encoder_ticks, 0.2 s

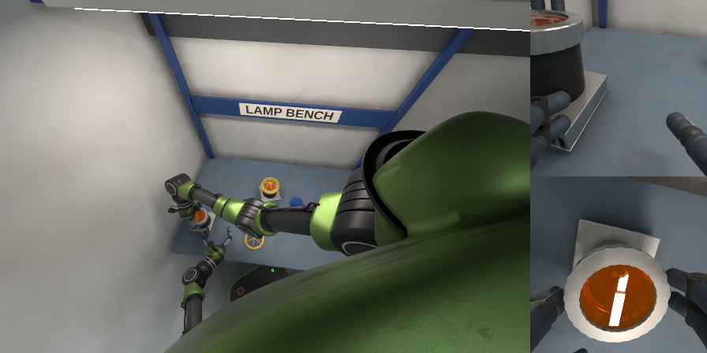R joints -34 31 56 28 -107 58, 507 110 117, 9 -4 -100, 93 -35 10, 84, tips 0 -52 145, 12 48 146, -12 50 146. L joints -6 -22 80 92 -56 -17, 413 55 54, 87 -38 -32, -41 -91 -4, 86, tips 0 52 146, 12 -51 146, -12 -51 146. Torso joints 781. Base. Camera 92 -32 953, 46 -26 -85, -49 -87 0
1665,2402,2685,2372,833,2710,84,0,-52,145,12,48,146,-12,50,146,1979,1801,2960,3092,1411,1855,86,0,52,146,12,-51,146,-12,-51,146,781,0,0,2048

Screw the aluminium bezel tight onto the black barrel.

1676,2343,2783,2439,995,3037,68,0,-27,143,12,29,145,-12,28,145,1981,1801,2948,3103,1404,1867,71,0,52,145,12,-51,146,-12,-39,146,781,0,0,2048
